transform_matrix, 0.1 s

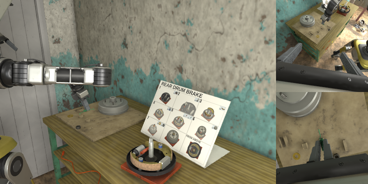R 368 -331 96, 23 -20 -95, -67 -75 0, 10. L 412 123 389, -7 -77 -64, -98 16 -9, 110. Base. Camera -826 -841 631, 93 17 -34, 18 -98 -2
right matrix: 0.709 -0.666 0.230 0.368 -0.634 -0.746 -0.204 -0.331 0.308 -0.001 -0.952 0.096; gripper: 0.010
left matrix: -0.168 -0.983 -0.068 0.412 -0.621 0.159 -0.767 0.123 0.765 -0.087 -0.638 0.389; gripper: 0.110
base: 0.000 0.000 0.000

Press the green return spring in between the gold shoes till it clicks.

right matrix: 0.717 -0.657 0.233 0.346 -0.625 -0.754 -0.201 -0.357 0.308 -0.001 -0.951 0.116; gripper: 0.000
left matrix: -0.169 -0.983 -0.067 0.411 -0.621 0.159 -0.767 0.123 0.765 -0.088 -0.638 0.389
